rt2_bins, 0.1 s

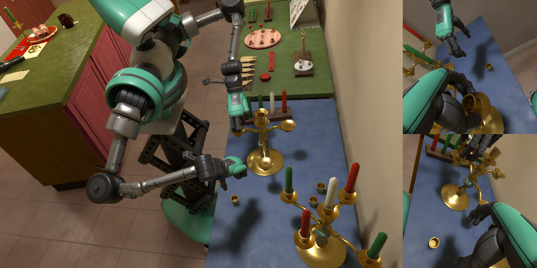R 321 -311 205, 0 0 -100, 49 87 0, 70, tips 15 4 125, 24 89 125, 6 89 125, -10 40 66, -21 39 59. L 314 -86 247, -1 3 -100, -19 98 4, 34, tips 15 -22 124, 24 -72 125, 6 -72 125, -10 -40 63, -22 -40 57. Base. Camera 503 -861 1022, -29 65 -70, 96 20 -22

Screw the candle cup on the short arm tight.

0 128 128 128 128 128 128 70 128 128 128 128 128 128 128 128 128 128 128 128 128 128 128 128 128 129 128 128 162 162 128 128 128 128 127 128 128 128 128 128 128 129 128 128 128 128 128 128
